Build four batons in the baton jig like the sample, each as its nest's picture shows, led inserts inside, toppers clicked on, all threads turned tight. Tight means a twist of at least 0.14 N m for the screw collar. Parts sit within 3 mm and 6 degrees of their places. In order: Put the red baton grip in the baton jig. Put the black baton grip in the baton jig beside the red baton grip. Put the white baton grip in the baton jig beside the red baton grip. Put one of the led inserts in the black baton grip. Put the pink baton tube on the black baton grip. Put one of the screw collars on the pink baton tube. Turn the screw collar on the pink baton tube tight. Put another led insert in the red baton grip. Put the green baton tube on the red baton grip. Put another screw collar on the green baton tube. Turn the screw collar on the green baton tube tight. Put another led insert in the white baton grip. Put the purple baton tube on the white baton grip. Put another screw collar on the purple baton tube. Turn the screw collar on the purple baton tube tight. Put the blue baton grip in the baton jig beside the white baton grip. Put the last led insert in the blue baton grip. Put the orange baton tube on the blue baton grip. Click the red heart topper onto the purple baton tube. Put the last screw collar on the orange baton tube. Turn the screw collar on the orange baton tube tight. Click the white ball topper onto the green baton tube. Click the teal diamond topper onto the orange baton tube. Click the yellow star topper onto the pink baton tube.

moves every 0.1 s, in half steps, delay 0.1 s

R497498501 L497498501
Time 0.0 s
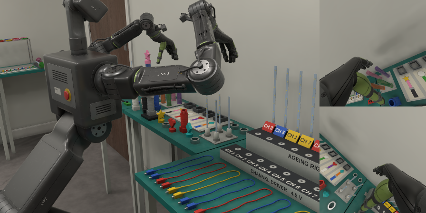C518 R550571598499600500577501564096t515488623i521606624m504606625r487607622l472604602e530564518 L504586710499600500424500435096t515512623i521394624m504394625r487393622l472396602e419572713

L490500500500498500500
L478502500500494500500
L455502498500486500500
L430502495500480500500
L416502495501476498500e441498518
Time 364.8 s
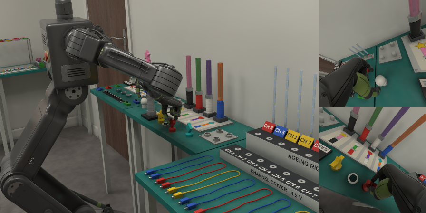C518 R504638627499600501591501541000t515536623i516557624m506545563r490543556l478542551e500572543 L471630717500600501442501418034t515486624i515420625m506457574r490460566l478461559e409555749

hold
hold
R498486499
R502468501
R513440509
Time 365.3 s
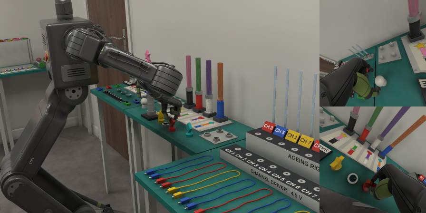C518 R504637627499600500591501541000t516536623i516557624m506545563r490543556l478542551e500572543 L472630716500600501442501418034t515486624i515420625m506457574r490460566l478461559e409555749

R525418520
R536402532e526446523
R543394540
R548390543
R549392541
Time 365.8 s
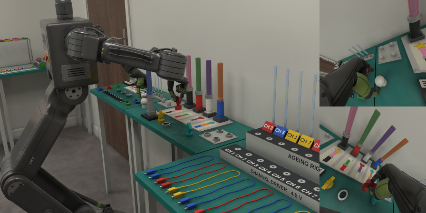C518 R512616633499600501591500541000t516536623i516557624m506545563r490543556l478542551e505561547 L472630716500600501442501418034t515486624i515420625m506457574r490460566l478461559e409555749

R550394544e519442540
R551394545
R553396547
R556400546
R562406551
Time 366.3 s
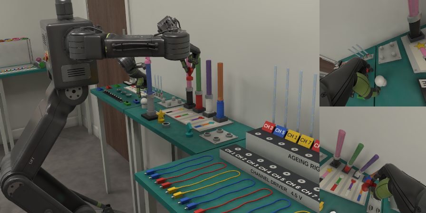C518 R528585648499600500591501541000t516536623i516557624m506545563r490543556l478542551e510546559 L471630717500600501442501418034t515486624i515420625m506457574r490460566l478461559e409555749

R567416554
R569438555501498498500t501513495e499464568
R567462551e497476564
R553486537e496488551
R534502521e497498532
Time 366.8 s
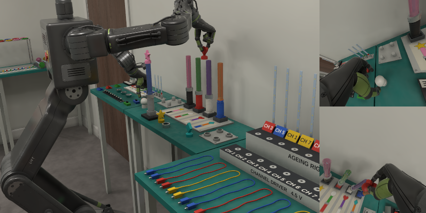C518 R546568663499600500591501542000t516536623i516557624m506545563r490543556l478542551e510536576 L471630717500600501442501418034t515486624i515420625m506457574r490460566l478461559e409555749

R515506506e500508514
Re501506503
hold
hold
hold
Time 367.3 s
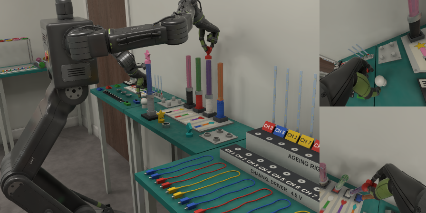C518 R550569664500600501591500542000t516536623i516557624m506545563r490543556l478542551e510536580 L471630716500600501442501418034t515486624i515420625m506457574r490460566l478461559e409555749

R501500491509500501500
R503500485517500504500
R504500481521500505500
R503502482521498508500
R504502483522498510500
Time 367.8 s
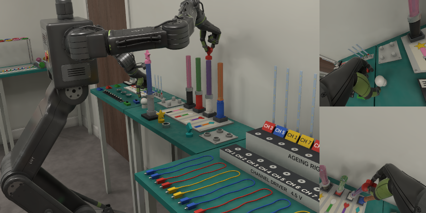C518 R550569663497599511591498542000t516536623i516557624m506545563r490543556l478542551e510539574 L471630717500600501442501418034t515486624i515420625m506457574r490460566l478461559e409555749

R505504486522500510500
R504504488520500509500
R504506488519500508500
R501504491513500506500
R497500501
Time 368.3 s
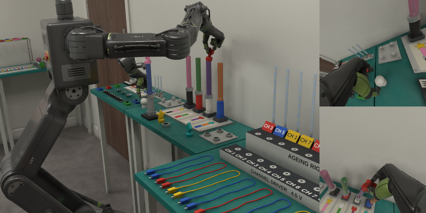C518 R552571660488594531591498542000t516536623i516557624m506545563r490543556l478542551e510546565 L472630717500600501442501418034t515486624i515420625m506457574r490460566l478461559e409555749

R493500507
R492500511497500498500
R492498511486500493500
R491496513476500488500
R491498513472500488500e501466544 Le503500499
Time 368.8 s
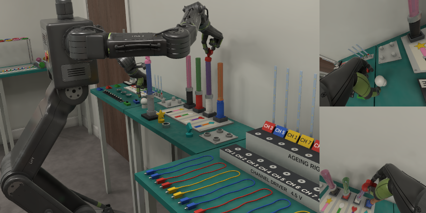C518 R551571662490596527591498542000t516536623i516557624m506545563r490543556l478542551e510545567 L472630717500600501442501418034t515486624i515420625m506457574r490460566l478461559e409555749

R492500511470500487500
R494502508475500487500
R496506502481500489500t500513496i502487495
R498506496489500495500
hold
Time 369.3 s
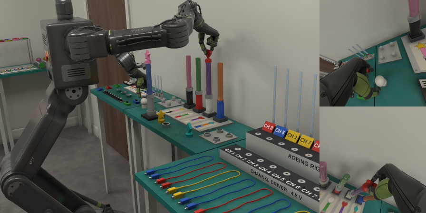C518 R550573664501600503590498543000t515536623i516557624m506545563r490543556l478542551e510539577 L471630717500600501442501418034t515486624i515420625m506457574r490460566l478461559e409555749

hold
hold
R498504499
R498510499500502500500
R499516497497502501500
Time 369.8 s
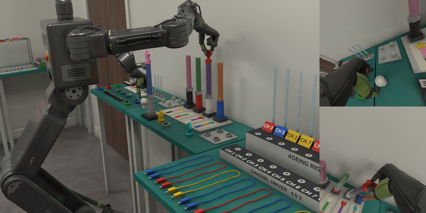C518 R550573664501600502590498543000t515536623i516557624m506545563r490543556l478542551e510539578 L471630717500600501442501418034t515486624i515420625m506457574r490460566l478461559e409555749

R499526497496502502500
R499534497498504503500
R499536497498504503500
R498534496
R499540494t503513495
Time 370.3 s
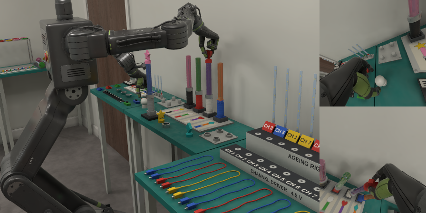C518 R550576665501600501592499540000t514536623i516557624m506545563r490543556l478542551e510540579 L471630717500600501442501418034t515486624i515420625m506457574r490460566l478461559e410555749

R499538494
R499544494
R499546494
R499546494
hold
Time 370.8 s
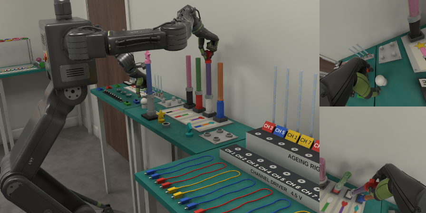C518 R550578665502600502592498540001t514534623i516555624m507546560r490543556l478542551e510542579 L471630716500600501442501418034t515486624i515420625m506457574r490460566l478461559e410555749

R502546494
R502546494497500505500
R499546494
R499544494
R499532494
R499518494t502511497i501492497m500500502
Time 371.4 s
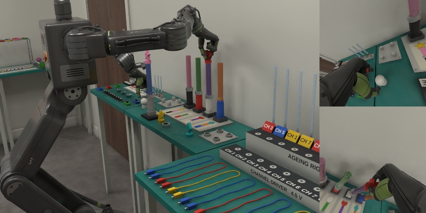C518 R550578665501600501591498540001t514534623i516555623m507545560r490543556l478542551e510542580 L471630716500600501442501418034t515486624i515420625m506457574r490460566l478461559e410555749

R501506496t501504499i501497499m500500501
R499500494t500499500i500501500e499492497
R496498495t500498500
R496498495t500499500
hold
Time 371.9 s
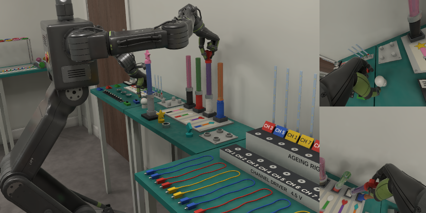C518 R550578664500600500592500540005t514532623i516557624m507545561r490543556l478542551e510540580 L472630717500600501442501418034t515486624i515420625m506457574r490460566l478461559e409555749

R498496496i499501500m500500501r500500501l500500501
R499484497
R499468497i500501500
R497450498
R495440497t500494500i499506500m500499501r500499501l500499501
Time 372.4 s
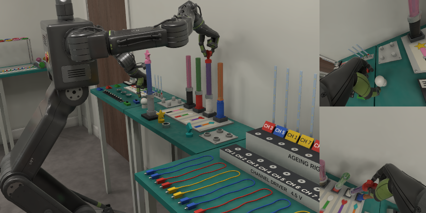C518 R550575664500600500592500540005t514532623i516558624m507545562r490543557l478542552e510539580 L472630717500600501442501418034t515486624i515420625m506457574r490460566l478461559e409555749

R484446489503502502500t500485501i499517501m500501504r500499502
R468466480508504503500t501486501i499517501m500499505r500497504l501498503
R444498466514504505500t501490501m500499508r500499506l501499503
R424532455517506507500i500505500m500498508e506528429
R418560453519508508500m500500506r500501503l500500502
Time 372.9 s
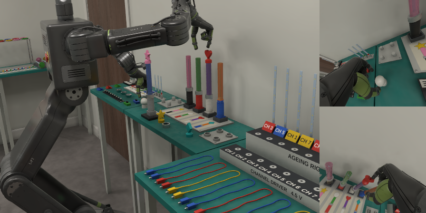C518 R540566660497600507593500538028t515517624i515576625m507544569r490540562l478540555e510536574 L471630717500600501442501418034t515486624i515420625m506457574r490460566l478461559e409555749

R419580456520510509500m500500503r500500502
R424596459520510509500r500500502l500500502
R431602462520508509500m500500501
R438606467521508508500r500500501l500500502e479568442
R441610469520508506500
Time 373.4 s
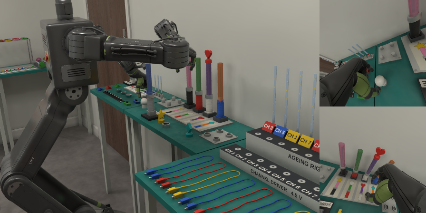C518 R520590650491596527596501529030t515516625i515578625m507544574r490540566l478540558e508552554 L471630717500600501442501418034t515486624i515420625m506457574r490460566l478461559e409555749

R446610470520508506500l501500501
R449612472521510508500l501499501
R451614473523510506500
R454614475521508505500e451570459
R457604478519508504500e452558464
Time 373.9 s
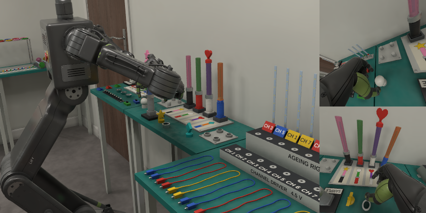C518 R507618643489589544598501522030t515516625i515578625m507544574r490540566l479539560e499573540 L471630716500600501442501418034t515486624i515420625m506457574r490460566l478461559e409555749

R463590479516508501500e453552472
R471564485512504501500
R482538490507502500500
R492516494504502501500
hold
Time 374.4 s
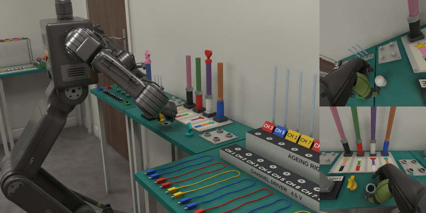C518 R498639639489582556599501517030t515516625i515578625m507544574r490540566l479539560e488585533 L471630716500600501442501418034t515486624i515420625m506457574r490460566l478461559e410554749

hold
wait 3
R500496500
hold
R500498500
hold
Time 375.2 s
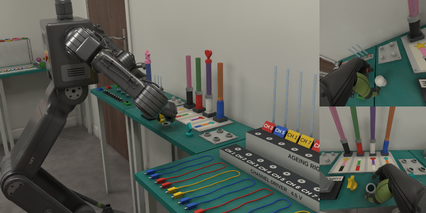C518 R498639639489582557599501517030t515516625i515578625m507544574r490540566l479539560e487585533 L472630716500600501442501418034t515486624i515420625m506457574r490460566l478461559e410555749

hold
R498512499t500501500
R498526499t500505499i500496500m500500499r500500499l500500499
R498530499t500503500i500497501m499500500r499500500l500501500
R498526499t500505499i500496500r500500499
R498514499t500499500i500501500m500500501r500500501l500500501
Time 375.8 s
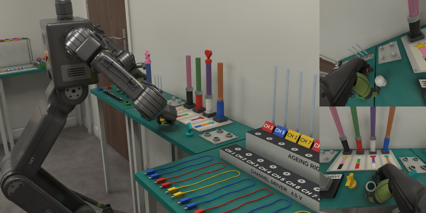C518 R498643639489582556599501517026t515518624i515576625m507544574r490540566l479539559e486587534 L472630716500600501442501418034t515486624i515420625m506457574r490460566l478461559e410555749

R498504499t500499500i500500499
Ri500501500
Rt500504500i500496500
hold
Rt500504500i500496500
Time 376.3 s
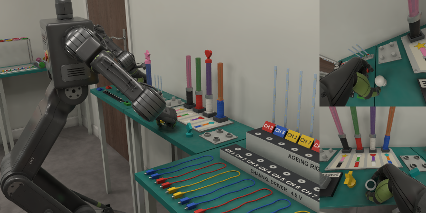C518 R498646639489582557599501517023t515521624i515573625m506544575r490540566l479539560e485588534 L472630716500600501442501418034t515486624i515420625m506457574r490460566l478461559e410555749

R498500499t500503500i500496500
Rt500503500
R498498499t500502500i500498500r500500499l500500499
R498498499498500499500t501507499i501493499m500500497r500500497l500500498
Rt501513497i502488497l501500497
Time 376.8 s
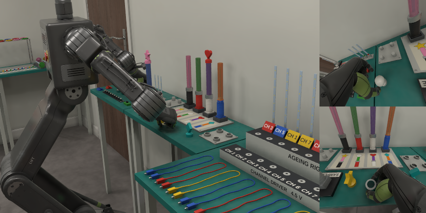C518 R498646639489582556599501517019t515523624i515571625m506544574r490540566l478539560e485588534 L471630716500600501442501418034t515486624i515420625m506457574r490460566l478461559e410555749

Rt501513497i502487497m500500497r500500497
Rt500514497i501486497m500500497r500500497l501501497
Rt501514497m500500497r500500497
Rm500500497r500500497l501500498
R498500499m500500497r500500497l500500498
hold
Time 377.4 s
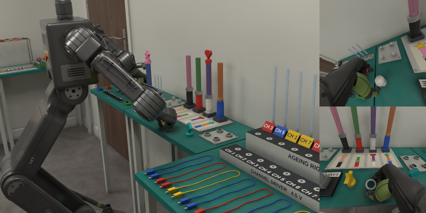C518 R498646639490582556599501517017t515524624i515569625m507544569r490540561l479540555e486588534 L472630716500600501442501418034t515486624i515420625m506457574r490460566l478461559e410555749

Rm500500497r500501497l500500498
R498496499
R500484500t500514497m500500497l500501498
R504466501e516482499
R517438500m500501498r499501499e526466498
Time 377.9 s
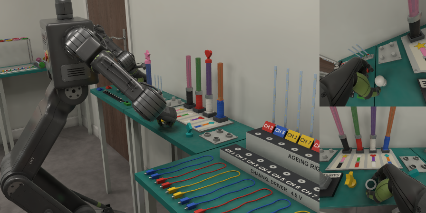C518 R498644639490582556599501517017t515524624i515569625m507544564r490541557l478540552e486588534 L472630716500600501442501418034t515486624i515420625m506457574r490460566l478461559e410555749

R532416503e529454496
R550400505e533444498
R560392508r500502499l500501499e534438500
R569392506e533434501
R570394507e531434504
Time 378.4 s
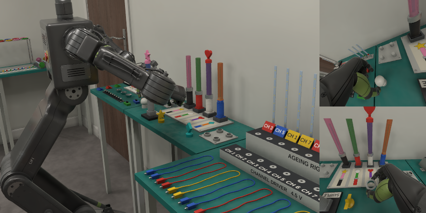C518 R510620641490582556599501516018t515524624i515569625m507545563r490543556l478542551e494575533 L472630716500600501442501418034t515486624i515420625m506457574r490460566l478461559e410555749

R573394507e527436507
R575396508e524440512
R578400508
R581402510
R586408509
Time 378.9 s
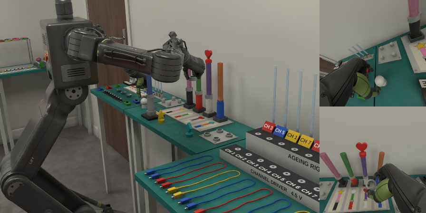C518 R532592643490582556599501516017t515525624i515569625m507545563r490543556l478542551e501559536 L472630716500600501442501418034t515486624i515420625m506457574r490460566l478461559e410555749

R589416508
R590438507
R587462504e517478539
R565488501e511490527
R537504499e506500516
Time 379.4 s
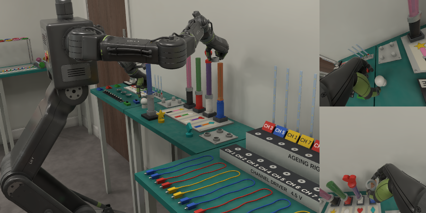C518 R557576646490582556599501516017t515525624i515569625m507545562r490543556l478542551e506549544 L472630716500600501442501418034t515486624i515420625m506457574r490460566l478461559e410555749

R514508497
hold
R498498499
hold
R497498501498500499500
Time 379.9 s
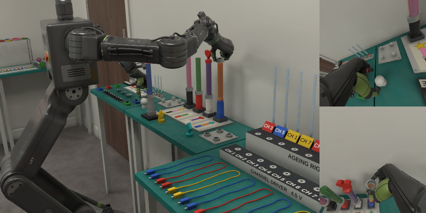C518 R560577646490582556599501516017t515525624i515569625m507545562r490543556l478542551e506549546 L471630716500600501442501418034t515486624i515420625m506457574r490460566l478461559e409555749

R497498505483500496500
R496496509471500492500
R496498509471500492500
R497506505476500496500
R497508501484500499500
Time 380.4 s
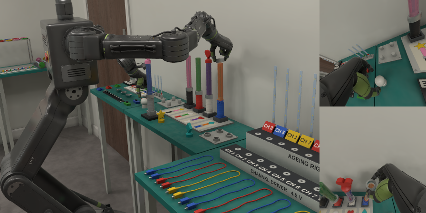C518 R560577647494590542599499516017t515525624i515569625m507545562r490543556l478542551e508546552 L472630716500600501442501418034t515486624i515420625m506457574r490460566l478461559e409555749

R500504493
R501504488
R501506488
R497508493
R498508496506500499500
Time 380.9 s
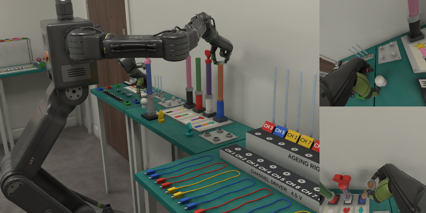C518 R560580645494593536599500516017t515525624i515569625m507545562r490543556l478542551e509545553 L472630716500600501442501418034t515486624i515420625m506457574r490460566l478461559e409555749

R498506496516500501500
R499506494524500504500
R498508496524500504500
R498508499518500503500
R497510501513500502500
